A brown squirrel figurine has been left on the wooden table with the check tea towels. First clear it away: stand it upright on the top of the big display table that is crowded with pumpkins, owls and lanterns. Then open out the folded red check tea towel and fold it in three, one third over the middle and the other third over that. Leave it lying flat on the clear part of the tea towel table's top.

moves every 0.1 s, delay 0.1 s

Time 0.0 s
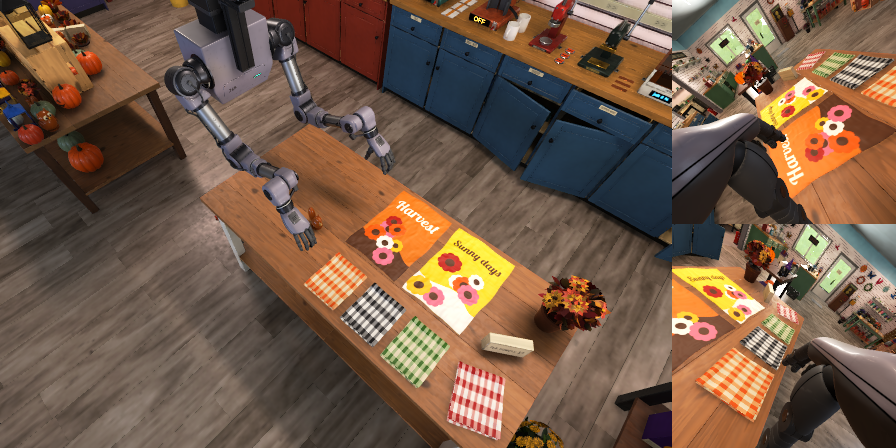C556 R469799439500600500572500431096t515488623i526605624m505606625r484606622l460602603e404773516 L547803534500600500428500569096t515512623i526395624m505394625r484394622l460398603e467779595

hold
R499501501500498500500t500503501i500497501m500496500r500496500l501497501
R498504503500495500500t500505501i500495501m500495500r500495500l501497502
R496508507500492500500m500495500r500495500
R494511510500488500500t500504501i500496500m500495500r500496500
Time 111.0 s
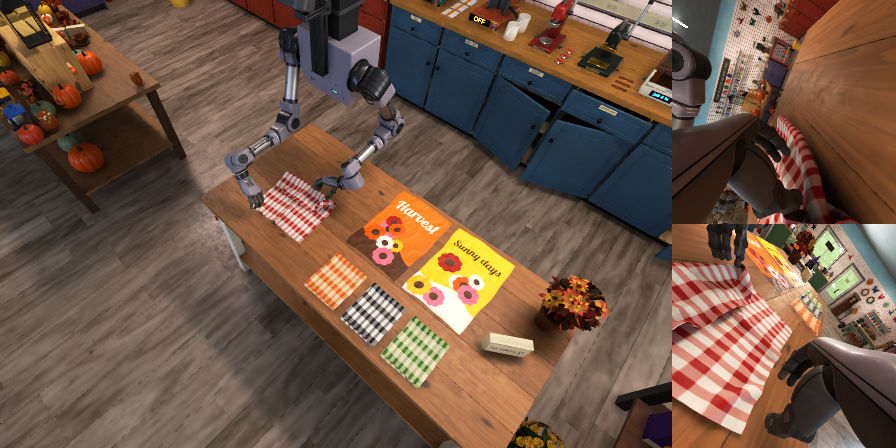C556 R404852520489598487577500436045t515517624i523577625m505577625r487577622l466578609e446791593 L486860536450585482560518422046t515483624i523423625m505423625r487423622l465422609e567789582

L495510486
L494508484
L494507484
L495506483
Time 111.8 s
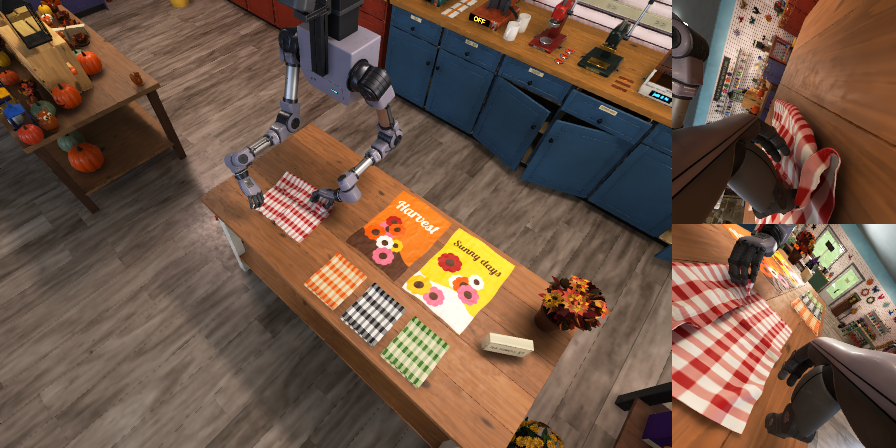C556 R404852520489598487577500436045t515517624i523577625m505577625r487577622l466578609e446791593 L482865522450585482560518422046t515483624i523423625m505423625r487423622l465422609e564794567

L494502482
L493501482
L493502481
L491501482
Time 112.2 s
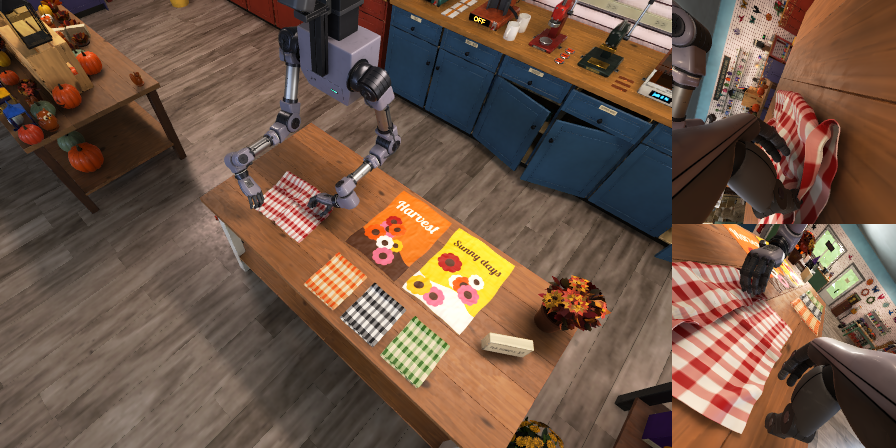C556 R404852520489598487577500436045t515517624i523577625m505577625r487577622l466578609e446791593 L479866515450585482560518422046t515483624i523423625m505423625r487423622l465422609e561796560

L491501482
L491501482
L491499481
L488493479
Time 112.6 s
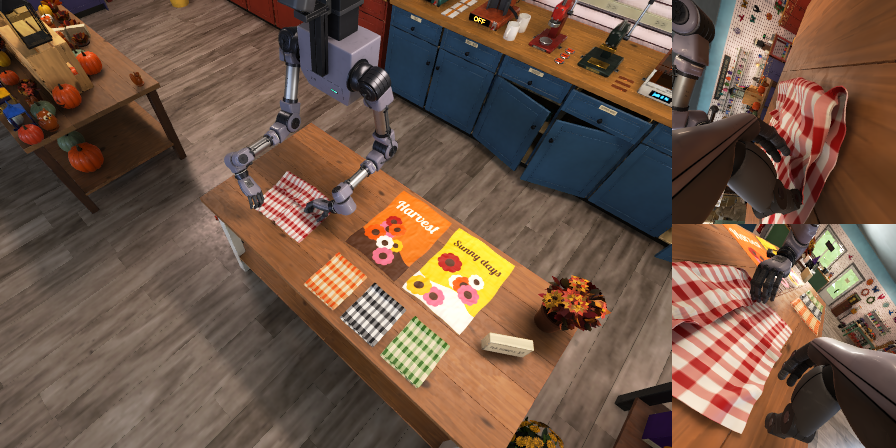C556 R404852520489598487577500436045t515517624i523577625m505577625r487577622l466578609e446791593 L475866507450585482560518422046t515483624i523423625m505423625r487423622l465422609e557797553

L486487477
L483482476500499498500
L480479475501498496500
L476481474502496492500
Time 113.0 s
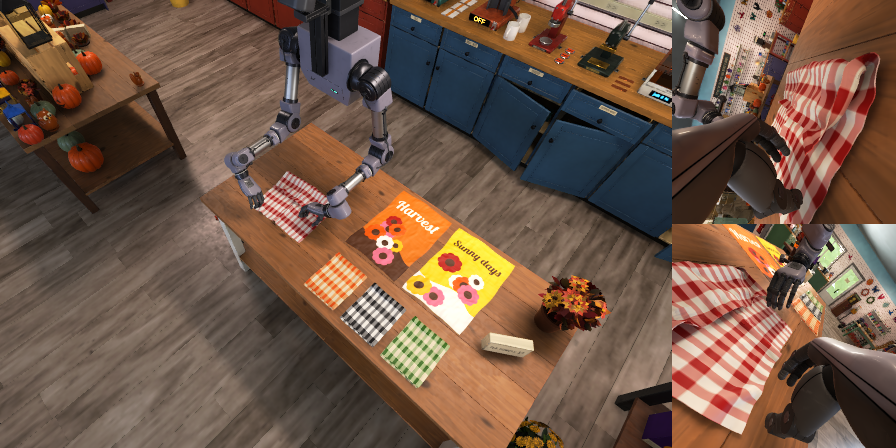C556 R404852520489598487577500436045t515517624i523577625m505577625r487577622l466578609e446791593 L468859497453586482561517423046t515483624i523423625m505423625r487423622l465422609e550798546

L474486473504494488500
L472491474505492485500
L473495476505492484500
L477497479504493484500
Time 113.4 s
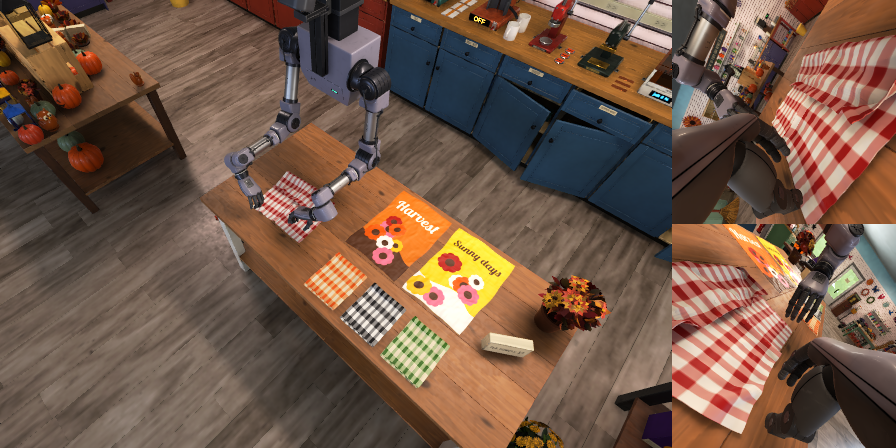C556 R404852520489598487577500436045t515517624i523577625m505577625r487577622l466578609e446791593 L458855486473595484571509430046t515483624i523423625m505423625r487423622l465422609e532798538

L481497482503494487500
L486497488502495491500
L492498493502497494500
L496499497
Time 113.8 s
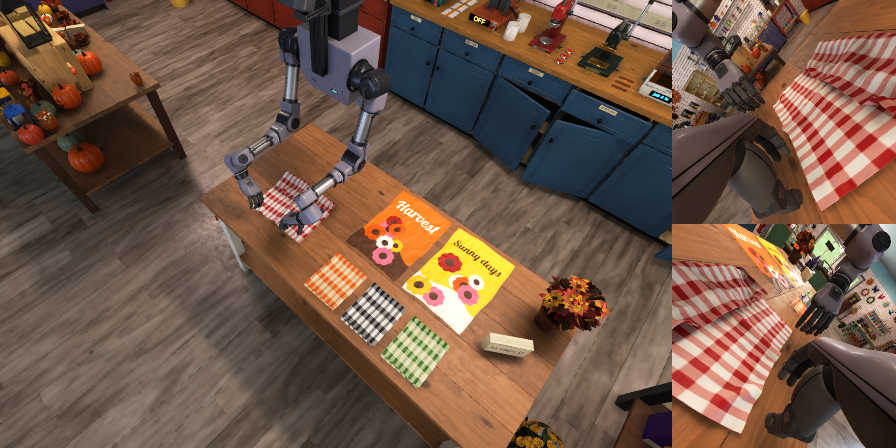C556 R404852520489598487577500436045t515517624i523577625m505577625r487577622l466578609e446791593 L452854480487598486576501436046t515483624i523423625m505423625r487423622l465422609e521796534

hold
hold
hold
hold
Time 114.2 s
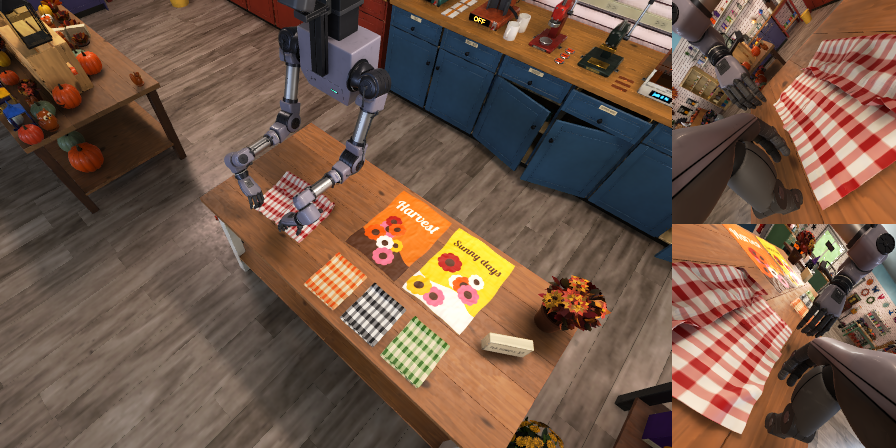C556 R404852520489598487577500436045t515517624i523577625m505577625r487577622l466578609e446791593 L452854480489598487577500436046t515483624i523423625m505423625r487423622l465422609e519795533

R502509501500500499500 L501508501
R503519503 L501517502501501501500
R504528505500500498500 L502524503502501501500
R504530504499500498500 L502526502502501501500
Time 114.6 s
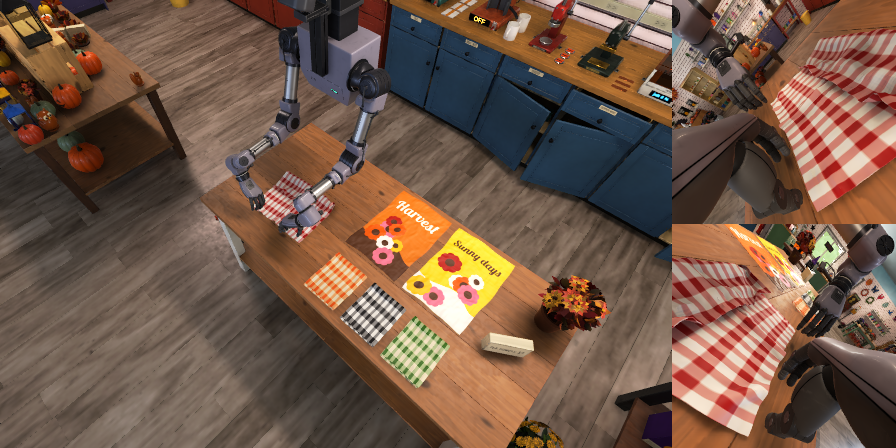C556 R405859521491599487577498436045t515517624i523577625m505577625r487577622l466578609e444791593 L452860481488599488576502435046t515483624i523423625m505423625r487423622l465422609e519795531

R503525503499500498500 L501522501502500501500
R502519502 L501515501
R501515500 L501512500
R500511500 L500510500
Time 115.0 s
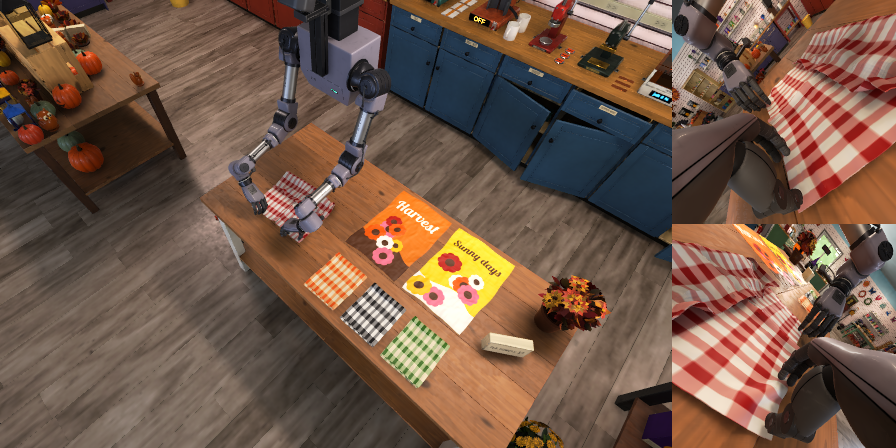C556 R406868522493599486577497436045t515517624i523577625m505577625r487577622l466578609e442791593 L453868481487599490576504435046t515483624i523423625m505423625r487423622l465422609e518794529

R500506500 L500505500
L500503501500501500500
hold
hold
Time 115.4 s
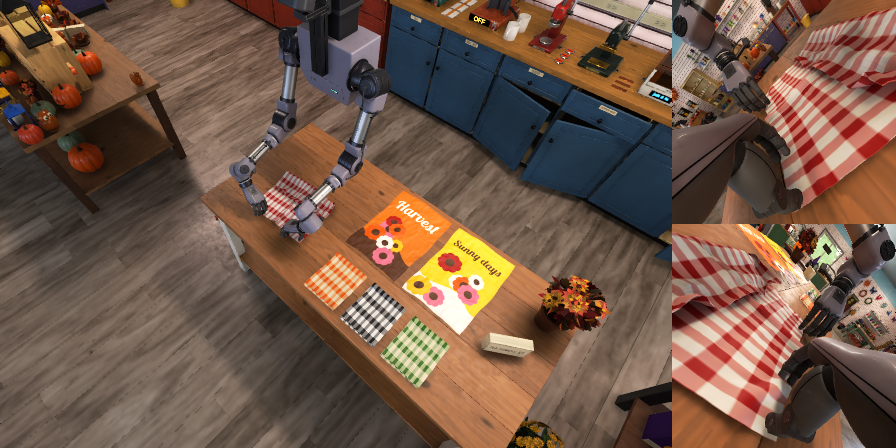C556 R406869521492599486577497436045t515517624i523577625m505577625r487577622l466578609e441790592 L453869481488599490576503435046t515483624i523423625m505423625r487423622l465422609e518794529

R502502500t500502500i500499500m500498500r500498500l501497500 L499502502t499498500i500502500m500502500r500502500l500501500
R503502499t500505500i500495500m500495500r500495500l501494500 L498502502t499495500i500505500m500505500r500505500l501504500
R504502499r500495500 L497502503r500505500
R504502499i500496500m500495500r500495500l501495500 L497502503i500505500m500505500r500505500l501504500
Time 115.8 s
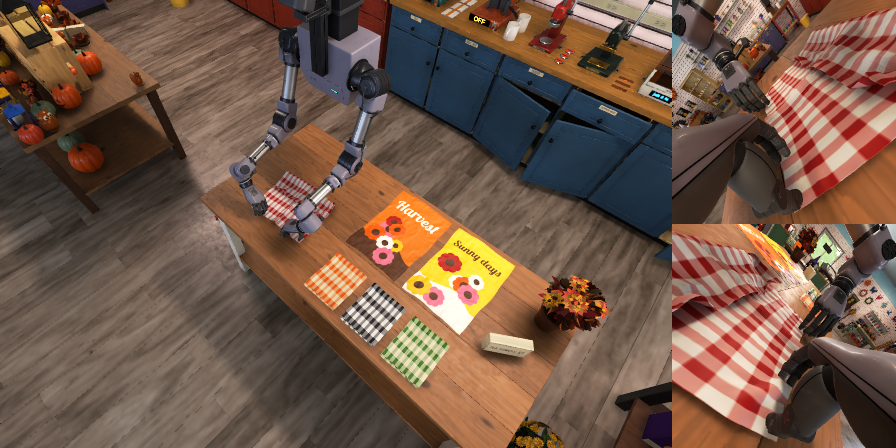C556 R406869521492599486577497436040t515519624i523573625m505573625r487573622l467573609e442790592 L452869481488599490576503435041t514482624i523427625m505427625r487427622l466425609e517794529

R504502499t500504500i500496500m500495500r500494500l501495500 L497502504t501495500i500505500m500505500r500506500l501504500
R504502498t501504500i500496500m500495500r500494500l501495500 L497502504t501495500i500505500m500505500r500505500l501504500
R504502498i500496500m500495500r501494500l501495500 L497502504t501495500i500505500m500505500r500506500l501505500
R504502499t501505500i500496500m500495500r501494500l501496500 L497502504t501494500i500505500m500505500r500506500l501505500
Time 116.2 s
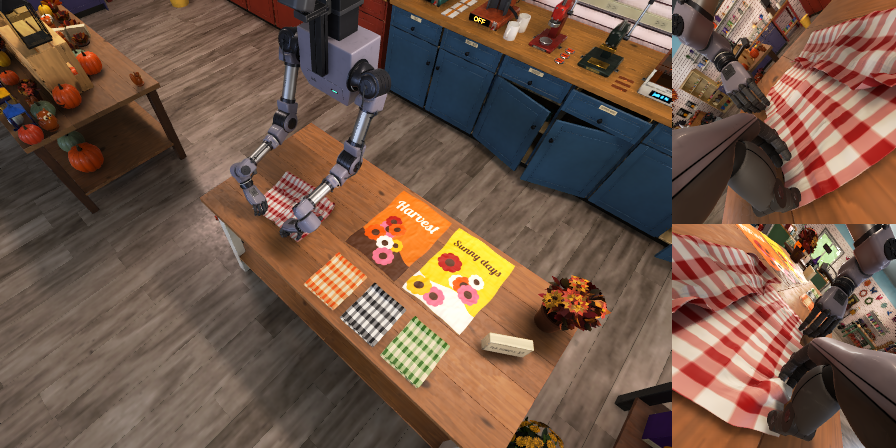C556 R407869520492599486577497436032t514521624i522569625m505567625r488566622l468567609e442790591 L451869482487599490576503435034t514481625i522432625m505433625r487433622l467430609e516794530

R504502499i500496500m500495500r501494500l501496500 L497502504t501494500i500505500m500505500r501506500l501505500
R505502499t501505500i500496500m500495500r501494500l501496500 L497502504t501493500i500505500m500505500r501506500l501505500
R505502499t501505500i500496500m500495500r501494500l501496500 L498502504t501492500i500505500m500505500r501506500l501505500
R504502499t501506500i500496500m500495500r501494500l501496500 L498502504t501492499i500505500m500505500r501506500l501505500
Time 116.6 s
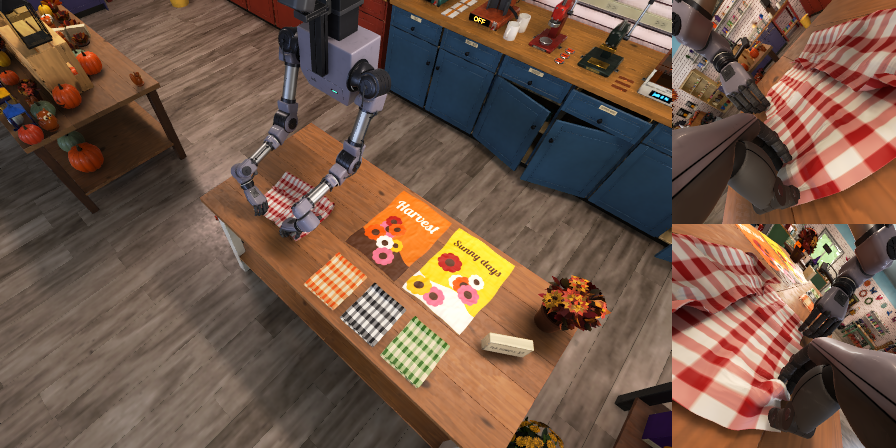C556 R408869519492599486577497436025t514523624i522565625m505562625r488560622l469562609e443790591 L450869483488599490576503435025t514478625i522438625m505438625r488440622l468436609e516794530

R504502499t501506500i500496500m500495500r501494500l501496500 L498502504t501491499i500505500m500505500r501506500l501506500
R505502499t501506500i500495500m500495500r501494499l501496500 L497502504t501492500i500505500m500505500r501506500l501506500
R505502499t501506500i500495500m500494500r501494499l501496500 L498502504t501494500i500505500m500505500r501506499l501506500
R505502499t501506500i500495500m500494500r501494500l501496500 L498502504t501494500i500505500m500505500r501506499l501506500
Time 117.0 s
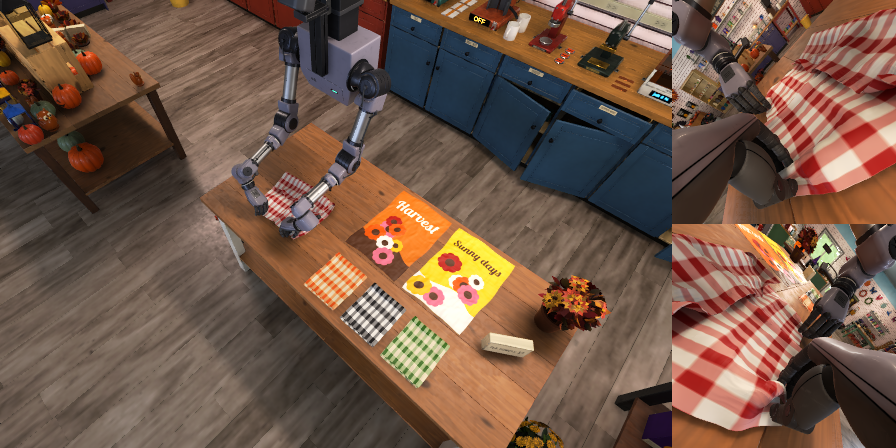C556 R410869518492599486577497436012t514529625i521558625m505555626r489551621l470556609e444790590 L449869484487599490576503435010t514470625i521445625m505445625r489449622l470444610e515794531

Rt501507500i500495500m500494500l501495500 Lt501492500i499505500m500505500l501506500
R502502501t501507500i500495500m500494500l501495500 Lt501492500i500505500m500505500l501506500
Rt501507500i500495500l501495500 Lt501491499i500505499m500505500
Rt501507499i499494499m500497499l501496500 Lt501490499
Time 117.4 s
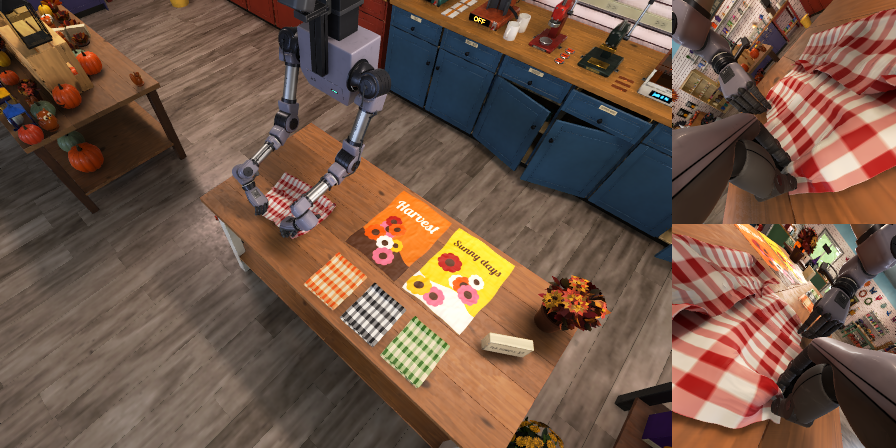C556 R410869517492599486577497436001t514535625i521553626m505549626r489547622l471551609e444790590 L448869484487599490576503435000t514466626i521451625m505451626r489453621l471451610e515794531

Rt501509499i499494499 Lt501489499
Rt501509498i500496499m500497499 Lt501491499i500501500
Rt502517494i499492497m500494497 Lt502486496i500505498m500504498
Rt503525491i499487495m500492496 Lt503477492i499510496m500506497
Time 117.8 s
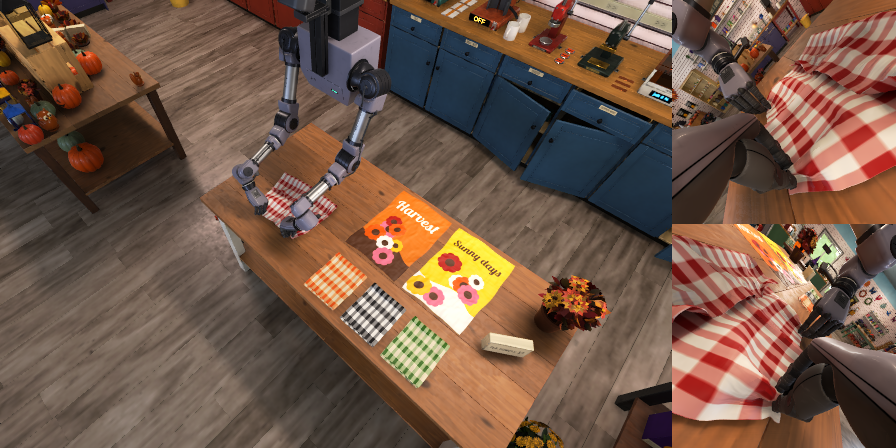C556 R410869517492599486577497436000t514537625i521551626m505549627r489547622l472548609e444790590 L448869484487599490576503435000t514465627i521451625m505451627r489453621l472452610e515794532

Rt504526489m500491495 Lt504470488i499514494m500508495
Rt504526490
hold
R501501502 L500501502500500501500
R502498504497500500500i499487495 L501498504499500503500
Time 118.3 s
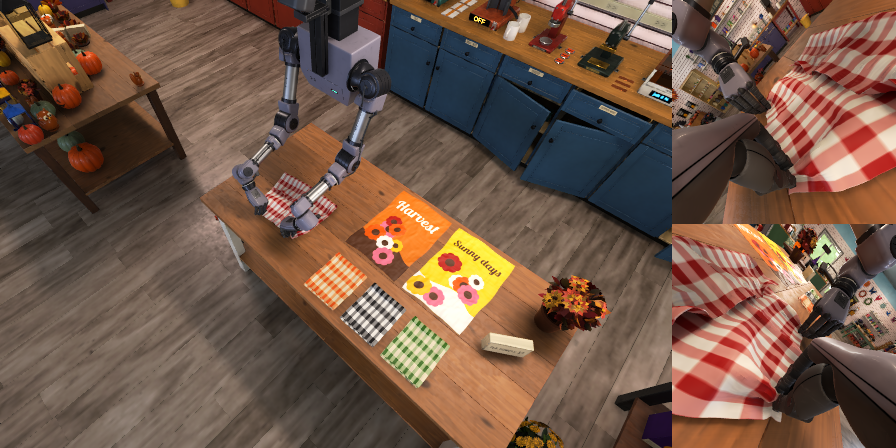C556 R410869517492599486577497436000t514537625i521550626m505549627r489547622l472548609e444790590 L448869484487599490576503435000t514464626i520452625m505452626r489453621l472452610e515794532

R504493505494499502500 L503493505498501506500
R505487507490497503500 L507487507495502510500t504472489i499512495
R507483508487496504500 L508482507493503512500t503478492i499509496m500505497
R507481511485496505500 L509480510492503514500t503479493
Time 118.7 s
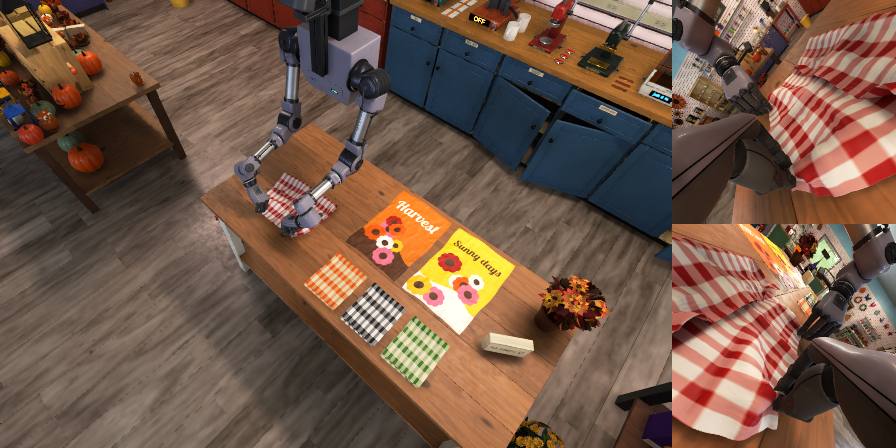C556 R411866519490597477578493438000t514537625i521550626m505549626r489547622l472548609e448793595 L449866486479597486574506433000t514464626i520452625m505452626r489453621l472452610e520796536

R509479513484496506500 L511478512491503515500t503477492i499510496m500506497
R511479515484496506500 L514478514491503516500t503474490i499511495m500506497
R513480518484496507500 L516479517490503515500t504472489i499512495m500507497
R515481521484496508500 L518482520489503515500t504471488i499513494
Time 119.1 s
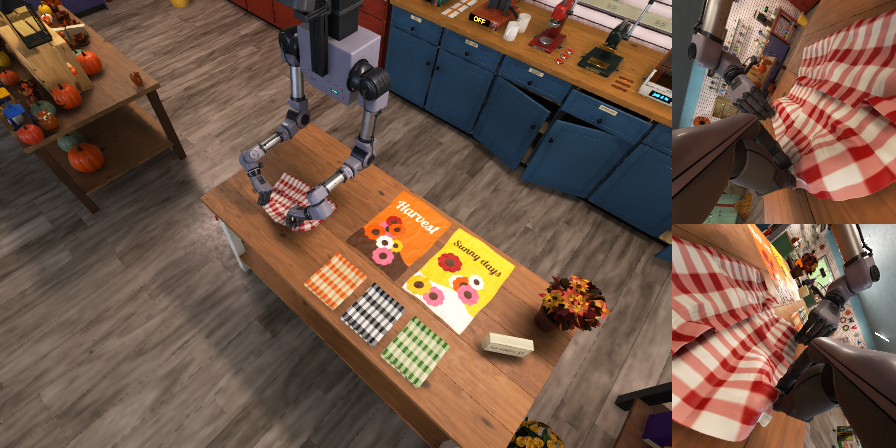C556 R415857523485588456582487445000t513537625i521550626m505549626r489547622l472548609e457797608 L453856490459588476569513429000t514464626i521452625m505452626r489453621l472452610e534799545

R518483524484496508500 L520483524489503514500
R521485526485497508500 L522485526489504514500m500507496
R521487527486497508500 L523487527489503513500t504472489
R522489527487497508500 L523490527490503512500
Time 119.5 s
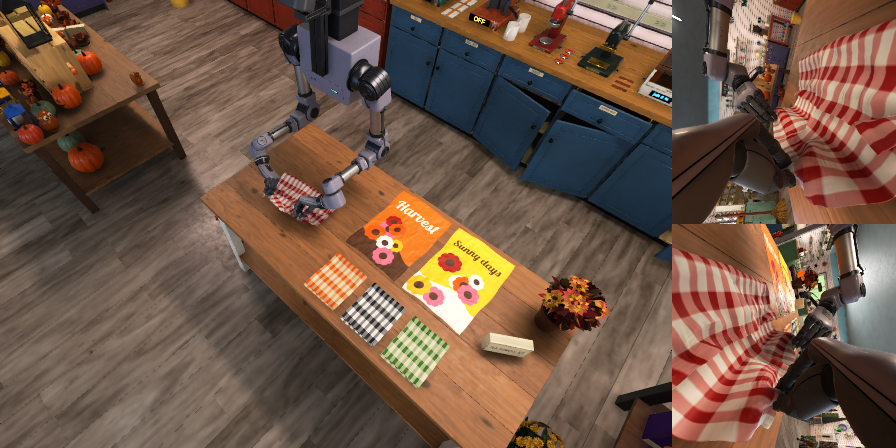C556 R423848533477572435587485453000t513538625i521550626m505549626r489547622l472548609e471798628 L462847501439571464562514423000t514463626i521451625m505452626r489453621l472452610e556797560

R522493528488497507500 L523494527491503510500
R522498527489498506500 L523499527492502509500
R521503526491498505500 L521504526494501507500
R520506525492499505500 L520507525494501506500t503479493i499510496m500506497
